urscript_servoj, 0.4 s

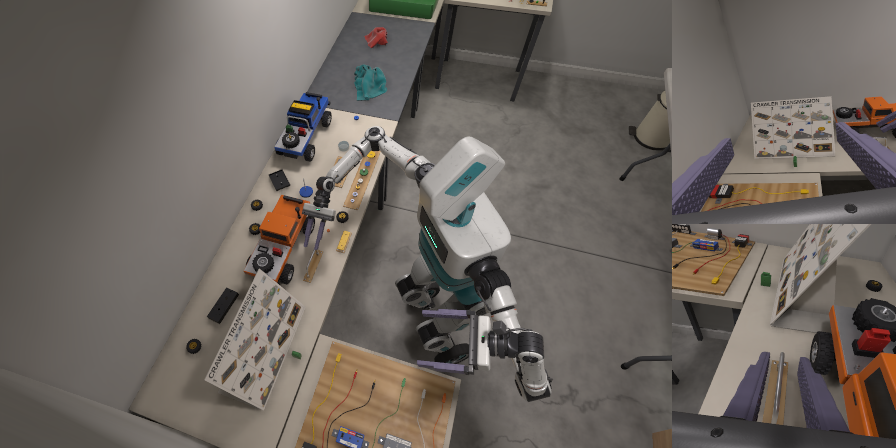R joints 74 74 -82 103 -62 35 -42, 550 -238 944, 50 65 -57, 79 -61 0, 36. L joints 14 75 59 117 -69 88 6, 364 366 1307, 82 -48 -30, -50 -86 1, 128. Torso joints 332. Base. Camera 634 659 2441, -12 -54 -84, -95 32 -7
servoj([1.2872, 1.2918, -1.4367, 1.8004, -1.0870, 0.6182, -0.7378]) # right
rq_move(184) # right
servoj([0.2369, 1.3134, 1.0325, 2.0446, -1.1958, 1.5285, 0.1031]) # left
rq_move(0) # left
set_torso([0.332])
set_base([0.000, 0.000, 0.0000])

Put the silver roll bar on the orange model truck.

servoj([1.2633, 1.2731, -1.4435, 1.7900, -1.0984, 0.5880, -0.7434]) # right
servoj([0.2363, 1.3140, 1.0315, 2.0442, -1.1956, 1.5274, 0.1025]) # left
set_base([0.000, 0.000, 0.0001])
